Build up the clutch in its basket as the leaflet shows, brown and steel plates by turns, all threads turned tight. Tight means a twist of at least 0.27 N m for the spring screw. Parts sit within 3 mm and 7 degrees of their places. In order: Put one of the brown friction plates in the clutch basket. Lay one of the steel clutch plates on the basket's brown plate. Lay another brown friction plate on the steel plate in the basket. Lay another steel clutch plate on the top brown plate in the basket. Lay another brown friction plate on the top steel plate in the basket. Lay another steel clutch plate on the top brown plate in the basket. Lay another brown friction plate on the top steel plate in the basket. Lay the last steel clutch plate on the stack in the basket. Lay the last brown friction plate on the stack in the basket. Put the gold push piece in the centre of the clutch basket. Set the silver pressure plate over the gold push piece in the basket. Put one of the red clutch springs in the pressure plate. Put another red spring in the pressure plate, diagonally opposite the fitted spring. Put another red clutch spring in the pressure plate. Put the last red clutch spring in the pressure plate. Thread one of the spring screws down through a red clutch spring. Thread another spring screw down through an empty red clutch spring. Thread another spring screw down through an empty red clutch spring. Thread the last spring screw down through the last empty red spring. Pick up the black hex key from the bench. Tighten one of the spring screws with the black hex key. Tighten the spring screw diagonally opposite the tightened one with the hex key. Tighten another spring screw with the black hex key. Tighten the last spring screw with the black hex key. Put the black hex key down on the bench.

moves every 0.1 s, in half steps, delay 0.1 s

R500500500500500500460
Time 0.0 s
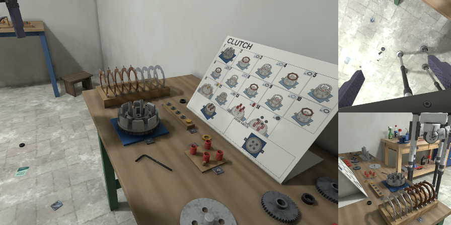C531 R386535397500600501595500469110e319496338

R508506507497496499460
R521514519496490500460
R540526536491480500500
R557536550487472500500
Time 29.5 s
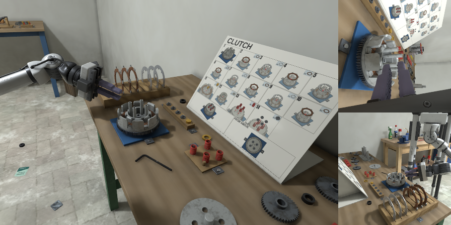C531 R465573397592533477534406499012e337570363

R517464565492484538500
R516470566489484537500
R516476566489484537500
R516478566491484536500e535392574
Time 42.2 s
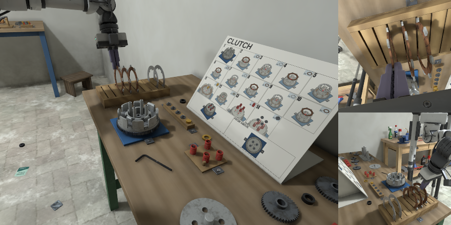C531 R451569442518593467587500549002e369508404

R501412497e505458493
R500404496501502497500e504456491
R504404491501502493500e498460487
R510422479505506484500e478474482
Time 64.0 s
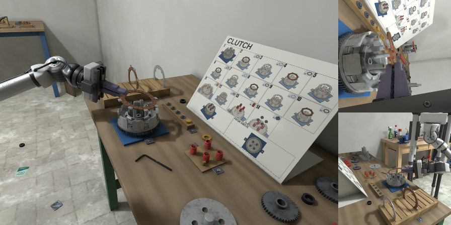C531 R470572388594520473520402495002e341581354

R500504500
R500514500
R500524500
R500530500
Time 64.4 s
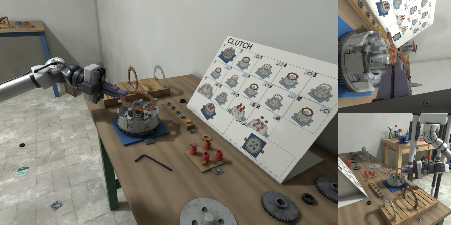C531 R470574388594520473520402495002e341582353

R498528501
R497524499
R500518500503500501500
R500514500
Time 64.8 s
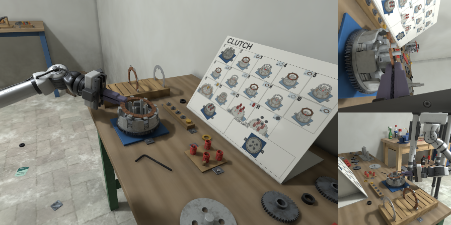C531 R469579388594521473520402495002e342584351

R500510500
hold
hold
hold
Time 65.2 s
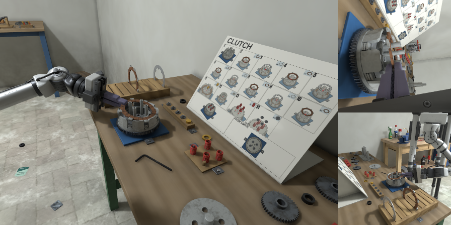C531 R469580388594521473520402494002e342584351

R501500502500500500510
hold
hold
hold
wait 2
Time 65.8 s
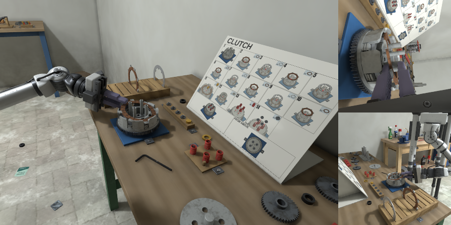C531 R470580388594521473520402494012e342584351

R496498500
R490496503
R482496505
R476496505
R474492511498500501500
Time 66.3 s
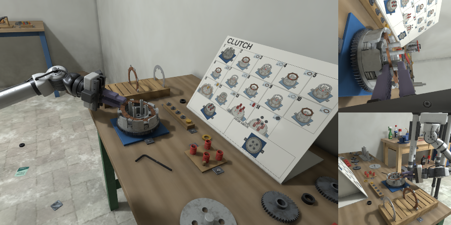C531 R467580389594521474520402494012e341584349

R480486519498498505500
R492476533496496515500
R509464549495492525500e486432583
R523458563491488531500e492408609
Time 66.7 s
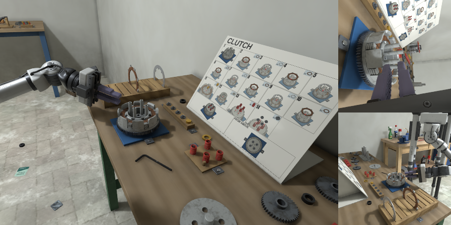C531 R464576394593527475527404496012e338577357

R528460569490486534500e501396614
R528464569491484536500e512392608
R528470569493484535500e524390600
R528474569493484535500e532392589
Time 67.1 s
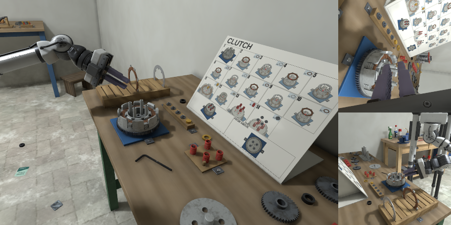C531 R470569407586547481549413506012e340555379

R526476570491486536500e544392583
R526478570491486536500e554394576
R526482570491486536500
R525486568491484536500
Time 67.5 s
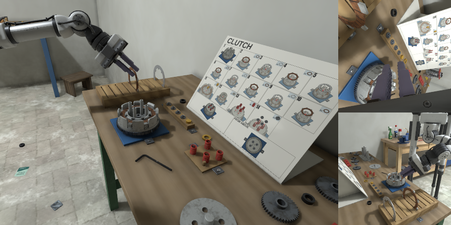C531 R475564421573566486568428516012e350534395

R524488569491484536500
R523488567493486535500e582424546
R523490567493486535500e588430541
R524494566493486535500e594436535
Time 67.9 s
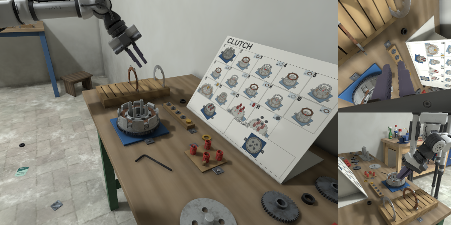C531 R480562435556582488581448527012e366519404

R524498566491486536500e603446531
R524498566491486536500
R523500567491484536500
R523506567493486535500
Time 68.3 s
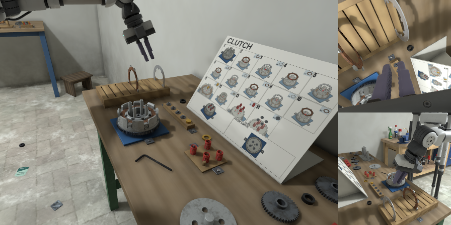C531 R485561448536592486588472538012e388510410

R523514567493486535500
R521524559494488532500
R517534547494490528500
R512542528496492518500
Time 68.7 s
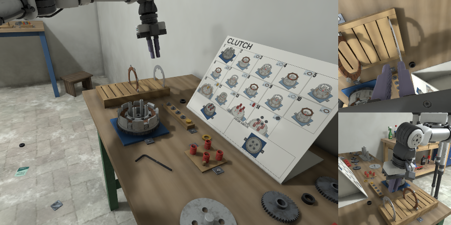C531 R489564460515598484588494547012e414511411

R505548511500496509500
R503546501e503514501
R503536496
R503522496
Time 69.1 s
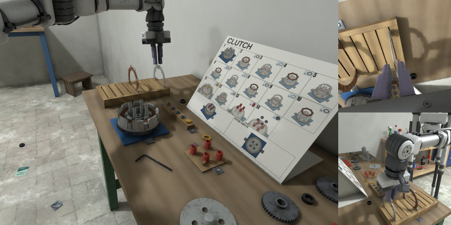C531 R491573463509598483587500549012e418514411

R499510498500500500500
R500504500
hold
hold
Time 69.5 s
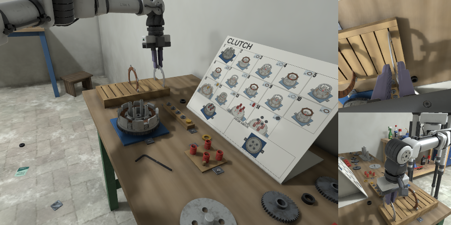C531 R491575462509598483587500549012e418515411

R500500500500500500488
hold
hold
R501500497
hold
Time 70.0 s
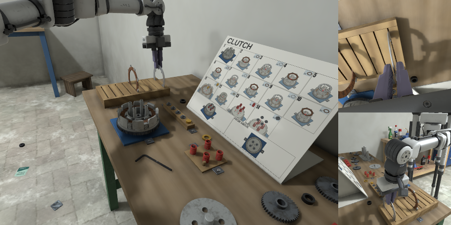C531 R491575462509598483587500549001e418515411

R500498500
R500490500
R500478500
R500460500
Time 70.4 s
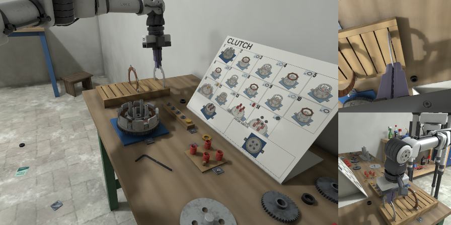C531 R491573462509598483587500549001e418514411

R500444500
R502424499
R501410497e512452489
R499406494501502497500
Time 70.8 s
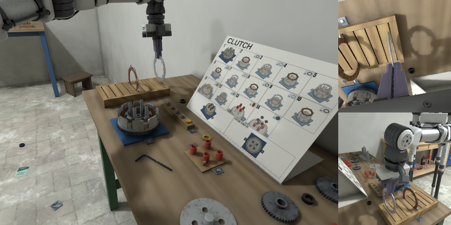C531 R491559462510598483587500549001e420508409

R495414487501504493500
R489448470504508482500
R485480454507510474500
R481506440508512467500
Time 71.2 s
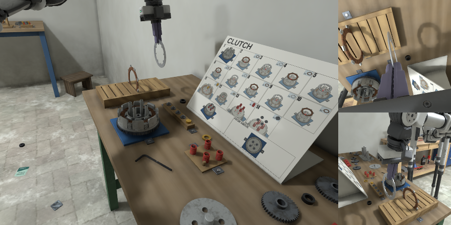C531 R489548457519597486589489545001e407502409

R482516433507514465500e364518497
R483522430508514462500e372526491
R483522430508514462500
R481522431508514462500
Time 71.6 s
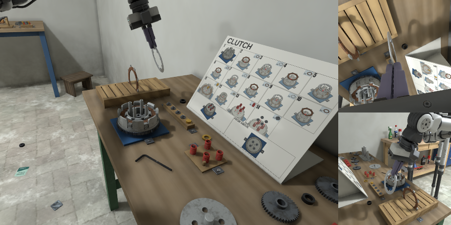C531 R486551443541590488587465535001e381506408

R481524431508514462500
R481526431508514462500e405568472
R481524431508516462500e414572467
R481524431509516464500
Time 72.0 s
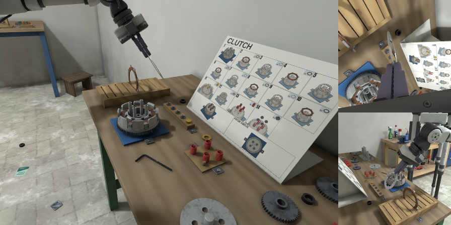C531 R482555429562578488578442524001e362519402

R480526429509514464500
R480528429507514465500
R478526430506514463500e439602441
R478526430508516462500e447604435
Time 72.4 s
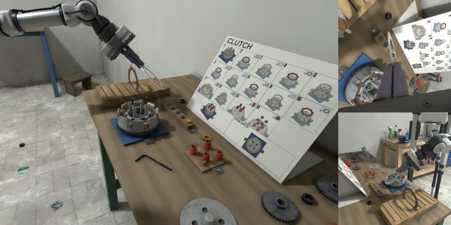C531 R478560415578561485563423513001e348538392

R478528430509516464500e454610427
R477528429509514464500e467618416
R477530429509514464500e475620405
R477532429508514462500e485618395
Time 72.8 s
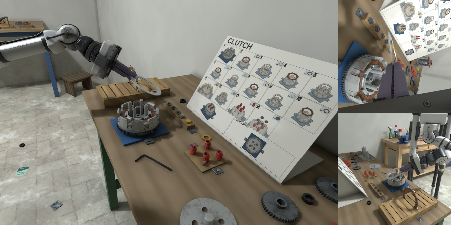C531 R473566401589540481542409503001e340561375

R478532430507516465500
R482528442505512470500
R485520458505510479500
R493512477504506489500
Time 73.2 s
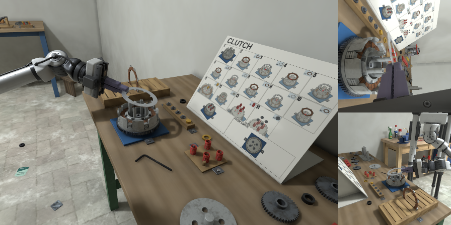C531 R470571390594522475522402496001e340579356

hold
hold
hold
R500510500
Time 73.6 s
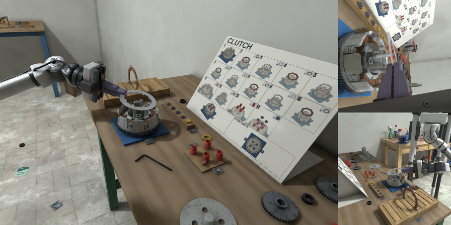C531 R469572388594521473520402495001e340580355

R500520500
R500528500
R499528503
R499526503
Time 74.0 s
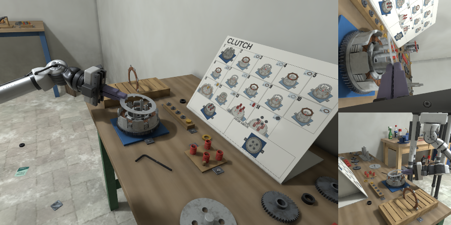C531 R469576389594521473520402495001e341582353

R500522500
R500516500
R500512500
hold
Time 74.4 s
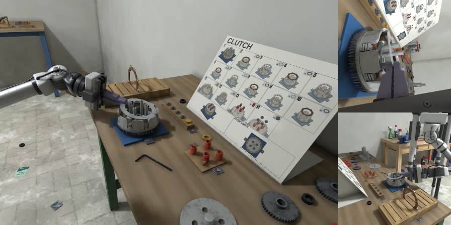C531 R469580389594521473520402495001e341584351

hold
hold
R500500500501500497511
hold
hold
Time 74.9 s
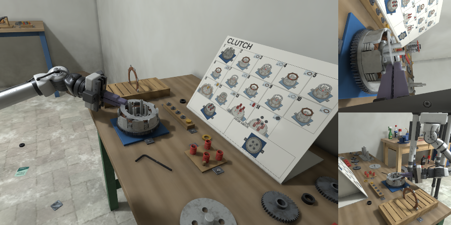C531 R469580389594520473520402494001e342584351

hold
hold
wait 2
R494498501
R487496505
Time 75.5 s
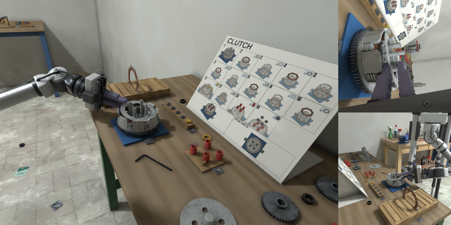C531 R469580389594520473519402494012e342584351

R479494508499500503500
R476490514498500505500
R480484526496498513500e481462530
R487478540491494522500e479442556
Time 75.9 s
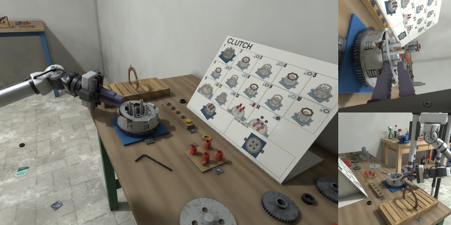C531 R465579391594522473522403495012e339581352

R497474551488492529500e482422579
R500472558488490533500e488412587
R502474562487488536500
R499478561487488536500
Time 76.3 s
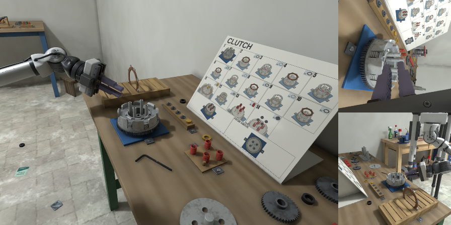C531 R464574401589539476542409504012e337564369

R499480561487488536500
R499480561487488536500
R498482559487488536500
R498484559487490536500e534406563
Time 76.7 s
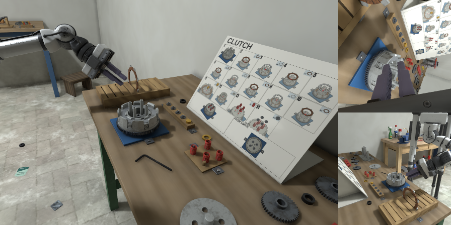C531 R464570413578558478562423517012e340545383

R498486559487490536500e538408557
R498486559487490536500e548414554
R498486557489488535500e550426546
R498486557489488535500
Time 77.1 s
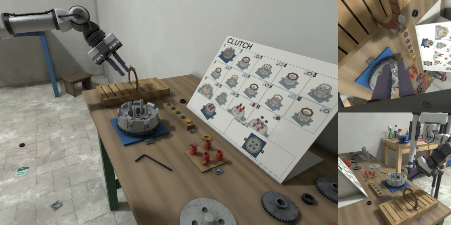C531 R464567425563574477577443528012e349528394

R496490558487488536500
R496492558487490536500
R498492557487490536500e577442537
R498494557487490536500e579450532
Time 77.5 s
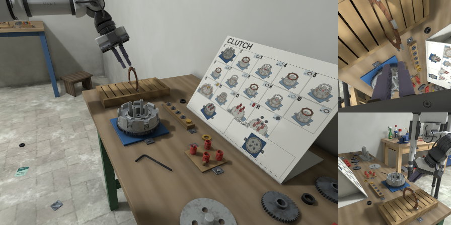C531 R463565437545585474586466538012e363516402

R497496555487488536500e584456529
R497500555489488535500
R498512544490492530500
R498522532491494522500
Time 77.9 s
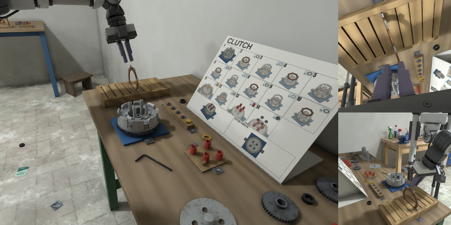C531 R463565448525592469588492547012e380510408

R502536513496496513500
R506542499
R506538490
R503526492
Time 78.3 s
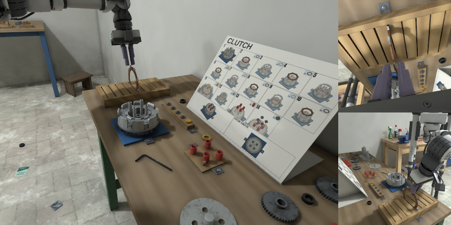C531 R463572450519592466587500549012e384513410

R502514495
hold
hold
hold
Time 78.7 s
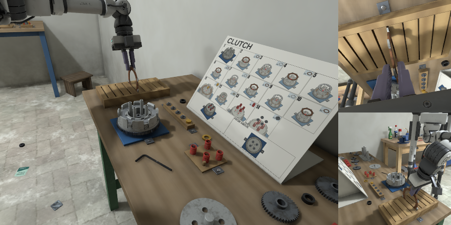C531 R464574449519592467587500549012e383514410

R500500500500500500488
R501500502501500502500
hold
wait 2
R500498500
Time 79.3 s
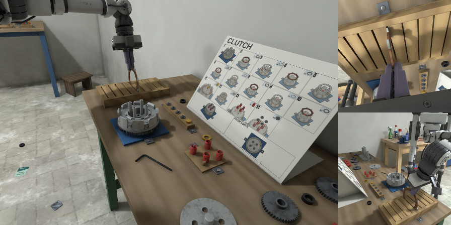C531 R464574449518593467587501549002e384514410

R500490500
R500478500
R499462498e501476497
R499448498e503468496
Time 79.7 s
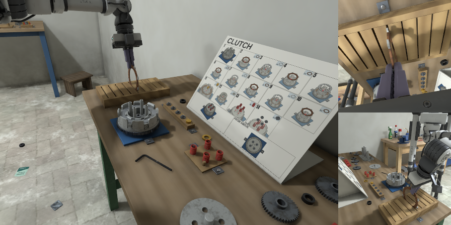C531 R464570449518593467587501549002e384512409

R500426500e504460494
R500412500e505460493
R500406496501502497500e499458489
R501414488503502492500e490462489
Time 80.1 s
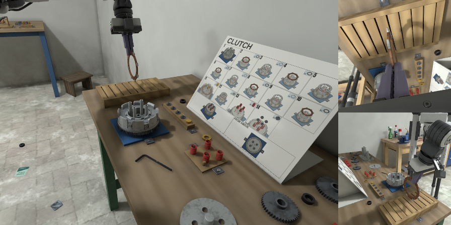C531 R464554449518593467587500549002e384504408

R503444476505506484500
R505480462510508475500
R506508450511510468500
R506516445511510465500
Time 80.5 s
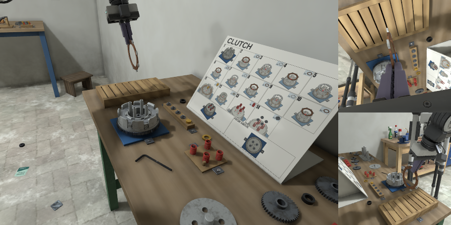C531 R465548442531591472588484544002e373503405

R508520445511510463500e415546474
R508522445512510462500e420546471
R508524445512510462500e427556470
R508524445513510464500
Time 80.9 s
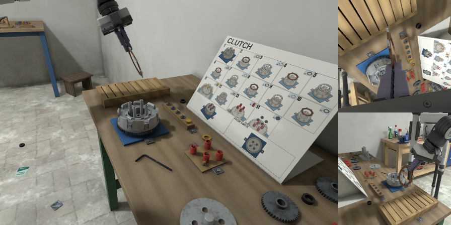C531 R466552431551583477584458536002e357512399

R507524443513510464500
R507524443513512464500
R505526444511512465500
R505526444511512465500
